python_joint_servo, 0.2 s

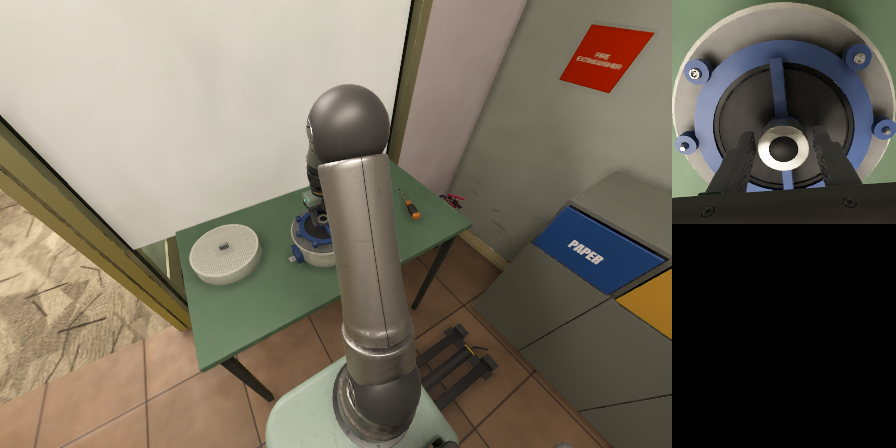R joints 12 28 -5 106 4 46 -19, 516 -142 137, 0 0 -100, -1 -100 0, 50. Torso joints 511. Base. Camera 1 110 722, 59 -34 -73, -50 -86 0
arm.servo_j([0.216, 0.483, -0.095, 1.849, 0.066, 0.810, -0.337])
arm.gripper.move(0.050)
torso.move(0.511)
base.move(0.000, 0.000, 0.000)

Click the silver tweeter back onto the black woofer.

arm.servo_j([0.213, 0.455, -0.097, 1.839, 0.062, 0.850, -0.333])
